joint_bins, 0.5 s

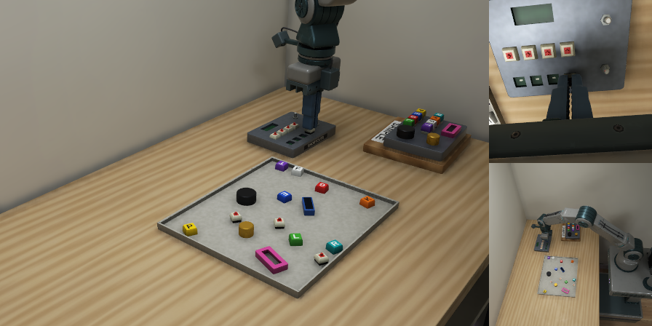R joints 4 49 -18 83 18 51 -25, 637 -151 862, 0 1 -100, -3 -100 -1, 3. Torso joints 502. Base. Camera 81 780 1318, 54 -71 -45, -79 -62 2

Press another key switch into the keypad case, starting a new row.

129 134 130 127 129 124 127 0 128 128 128 128
